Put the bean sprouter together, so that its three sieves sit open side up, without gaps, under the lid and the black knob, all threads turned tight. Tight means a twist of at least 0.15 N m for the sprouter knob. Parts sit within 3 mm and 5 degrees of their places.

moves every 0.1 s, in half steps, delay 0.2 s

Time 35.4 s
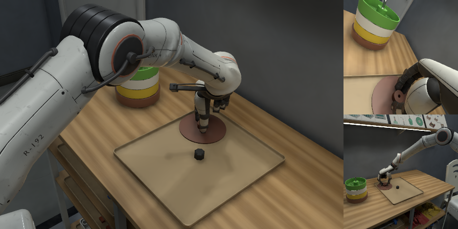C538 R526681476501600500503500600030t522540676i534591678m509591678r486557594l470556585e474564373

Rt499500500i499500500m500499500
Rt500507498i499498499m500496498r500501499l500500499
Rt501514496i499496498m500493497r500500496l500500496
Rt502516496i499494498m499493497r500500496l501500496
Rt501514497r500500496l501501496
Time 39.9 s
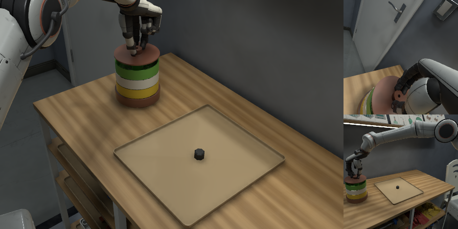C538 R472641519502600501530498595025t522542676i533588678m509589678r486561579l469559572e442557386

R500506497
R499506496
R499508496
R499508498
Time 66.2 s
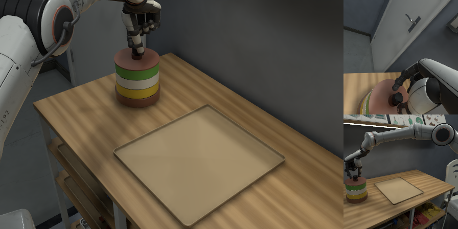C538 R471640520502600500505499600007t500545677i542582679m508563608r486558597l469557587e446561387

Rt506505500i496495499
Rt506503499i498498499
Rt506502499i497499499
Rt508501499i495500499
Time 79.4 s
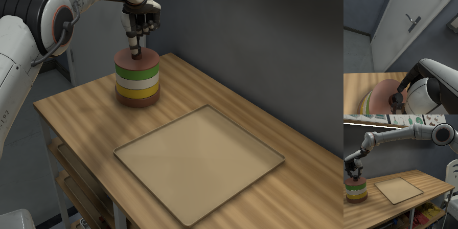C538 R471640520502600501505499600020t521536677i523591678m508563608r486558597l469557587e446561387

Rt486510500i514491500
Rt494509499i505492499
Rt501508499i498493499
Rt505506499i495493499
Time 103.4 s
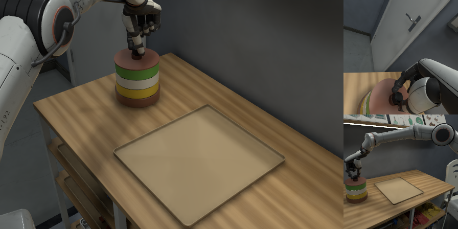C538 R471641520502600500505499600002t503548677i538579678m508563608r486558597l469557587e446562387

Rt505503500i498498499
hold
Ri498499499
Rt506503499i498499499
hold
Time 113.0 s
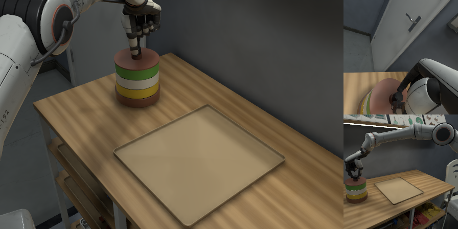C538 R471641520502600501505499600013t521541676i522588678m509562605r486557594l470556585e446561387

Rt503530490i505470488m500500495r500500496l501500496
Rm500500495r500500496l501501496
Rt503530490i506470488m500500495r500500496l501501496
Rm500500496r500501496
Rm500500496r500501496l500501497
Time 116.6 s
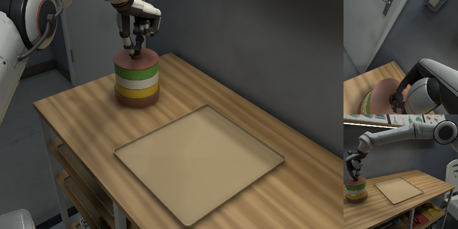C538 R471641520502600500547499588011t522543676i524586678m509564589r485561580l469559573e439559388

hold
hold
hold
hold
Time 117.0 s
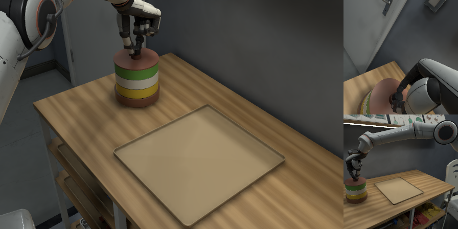C538 R471641520502600500547499588011t523543676i524586678m509564589r485561580l469559573e439559388

hold
hold
R499502498
R499506498
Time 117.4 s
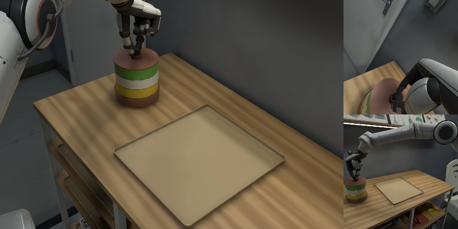C538 R471641520502600500547499588011t523543676i524587678m509564589r485561580l469559573e439559388

R500508497500504500500
R500510497500510500500
R500512497500514500500
R500512497500516500500
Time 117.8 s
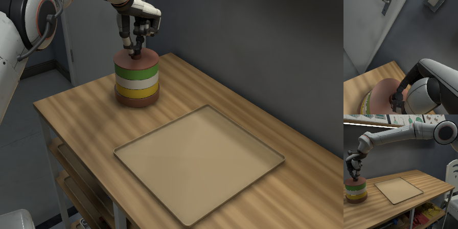C538 R471641520502600501550499587011t523543676i523586678m509564589r485561580l469559573e439560388

R500514497500518500500
R500498497500496500500
hold
hold
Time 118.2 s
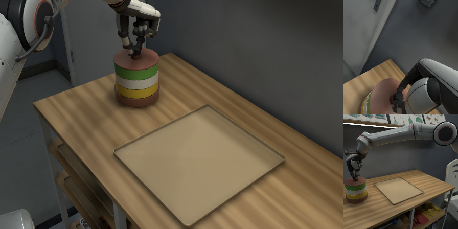C538 R471641520502600501556498583011t521543676i524586678m509564589r485561580l469559573e438561389

hold
hold
hold
hold
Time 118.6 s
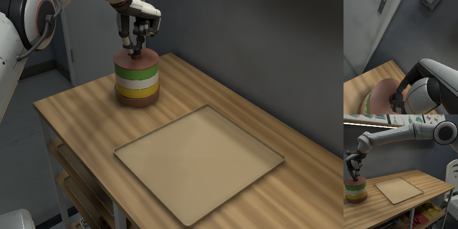C538 R471641520502600501552499585011t524543676i524586678m509564589r485561580l469559573e439560388

Rt503516496i501485495
R499496498t499500500i500499500
Rt499499500i500501500
R499494496t500499500i500501500
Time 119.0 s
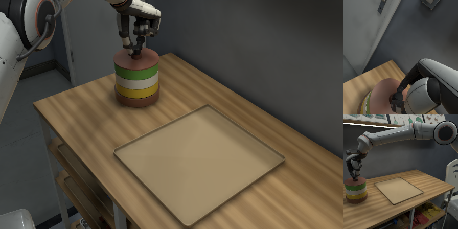C538 R471641520502600501553499585013t524542677i523587678m509564589r485561580l469559573e439560388

R499494496t500499500i500502500
R500488497t500498500i500502500
R500466497t499492499i499510499m500497504r500497504l501498503
R495442494t499488500i499514499m500499505r501496505l501496505
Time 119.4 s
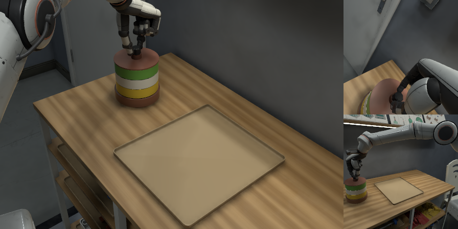C538 R471641520502600501553499585016t524540677i523590679m509564589r485561580l469559573e438560388

R470430476t499485500i499517500m499499512r500498510l501498507
R443436456t499490500m500499510r500499507l500499505
R425448440t499495500m500500508r500500506l501500503
R420466433t499499500m500500504l501500502
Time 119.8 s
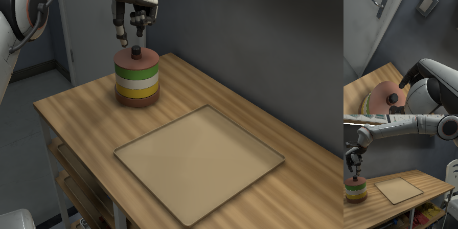C538 R467629517502600501553498585037t522526677i522607678m509562599r486558588l469556579e437554385

R431478443r500500503l501500502
R448484458l500500503
R473492476m500500501
R491498489
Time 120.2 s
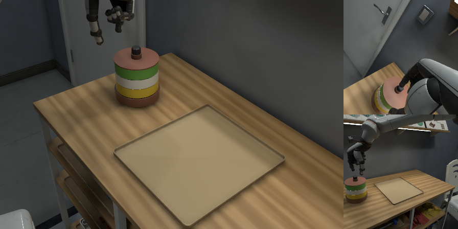C538 R451622504502600502553497585041t521523676i522609678m509561605r486557593l470556583e428536371

hold
hold
hold
hold
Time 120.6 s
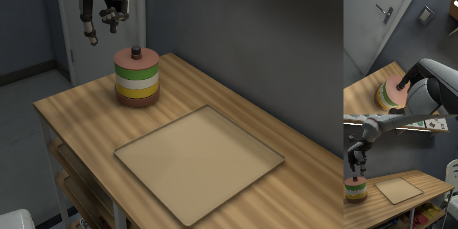C538 R450622503502600501553498585041t521523676i522609678m509561605r486557594l469556584e428535370

hold
R500500497
hold
hold
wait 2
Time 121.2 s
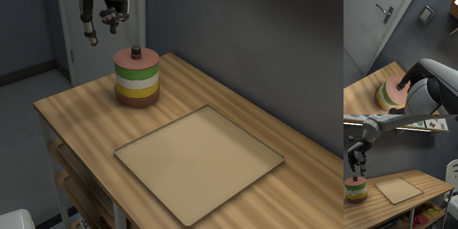C538 R450622503502600501553499585041t521523676i522609678m509561605r486557594l469556584e428535370

hold
hold
hold
hold
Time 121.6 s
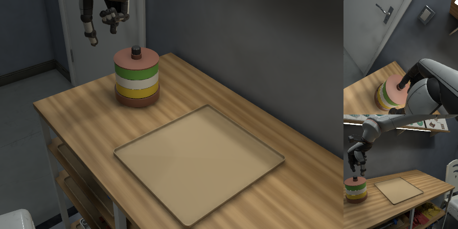C538 R450622503502600501553499585041t521523676i522609678m509561605r486557594l469556584e428535370

hold
hold
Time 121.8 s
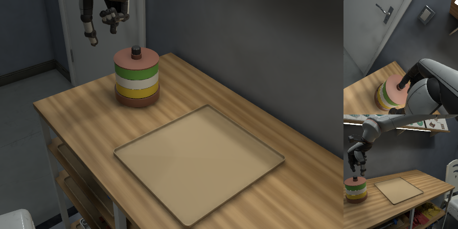C538 R450622503502600501553499585041t521523676i522609678m509561605r486557594l469556584e428535370

R499498498
done
